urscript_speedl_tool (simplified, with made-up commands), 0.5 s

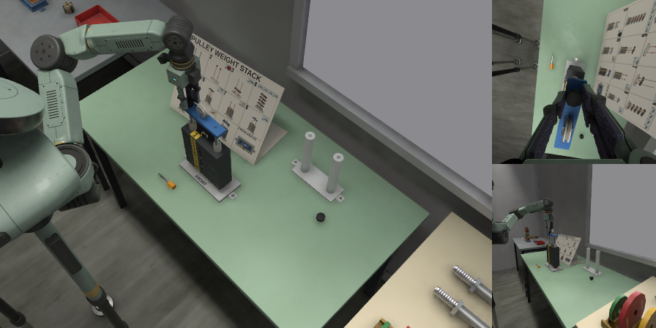R -180 1079 981, 0 100 0, 57 0 82, 28. Base. Camera 1418, -1 82 57, 100 1 0

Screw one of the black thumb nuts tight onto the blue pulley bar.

speedl(in_tool([0.000, 0.000, 0.000, 0.01, 0.01, 2.06]), a=5)
rq_move(255)
set_base([0.000, 0.000, 0.000])
